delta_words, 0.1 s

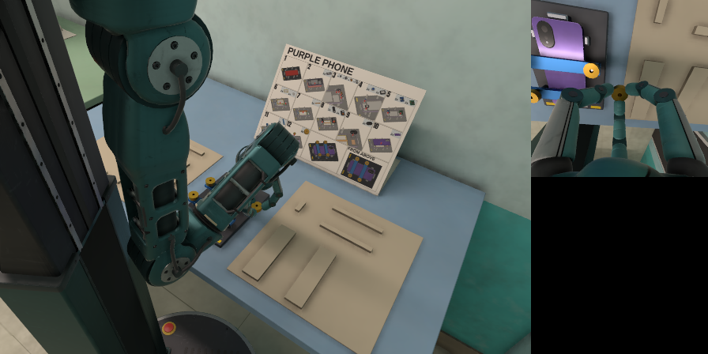R 15 636 584, 5 100 3, 55 0 -84, 20, tips 0 -19 152, 16 9 152, -15 9 151. Base. Camera 719, 4 68 73, 100 -6 0

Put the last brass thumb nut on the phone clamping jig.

R left 46 down 5 near 5 tipnear 2 ccw 2 tipleft 3 close 15t500507497i490495495m508496496 B500500500
